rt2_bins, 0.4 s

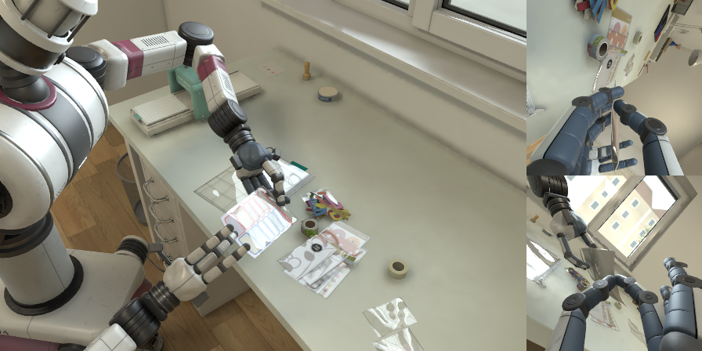R 560 -46 124, 63 71 31, 35 -62 70, 0, tips 0 -6 145, 23 78 145, 0 6 149, -23 78 145. L 633 103 95, 60 -67 -44, 52 -8 85, 0, tips 0 7 145, 23 4 145, 0 -8 148, -23 -2 147. Camera 760 -662 835, -15 74 -65, 98 17 -3

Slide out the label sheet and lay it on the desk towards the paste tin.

0 123 121 129 128 128 128 255 128 128 128 128 128 128 128 128 128 128 128 128 131 135 126 128 128 128 254 128 128 128 128 128 128 128 128 128 128 128 128
